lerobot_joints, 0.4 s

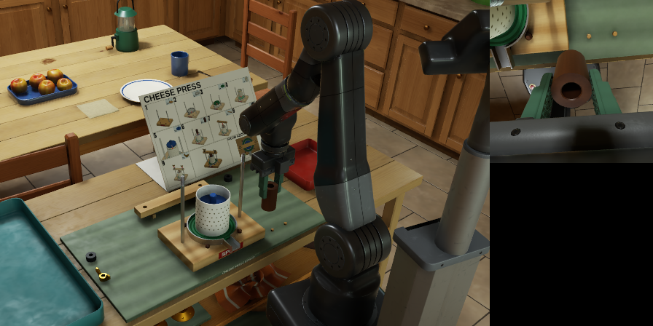R joints -11 25 111 0 44 -3, 417 -1 173, 0 0 -100, 24 -97 0, 39. Torso joints 537. Base. Camera -659 626 1044, 75 -38 -54, -42 -91 6
{"j1.pos": -10.5, "j2.pos": 24.6, "j3.pos": 111.0, "j4.pos": -0.3, "j5.pos": 44.3, "j6.pos": -3.1, "grip.pos": 35, "t1.pos": 536.8, "forward.pos": 0.0, "left.pos": 0.0, "turn_left.pos": 0.0}

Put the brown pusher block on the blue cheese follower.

{"j1.pos": -21.4, "j2.pos": 20.2, "j3.pos": 103.6, "j4.pos": 0.0, "j5.pos": 56.2, "j6.pos": 7.6, "grip.pos": 26, "t1.pos": 536.8, "forward.pos": 0.0, "left.pos": -0.2, "turn_left.pos": 0.0}
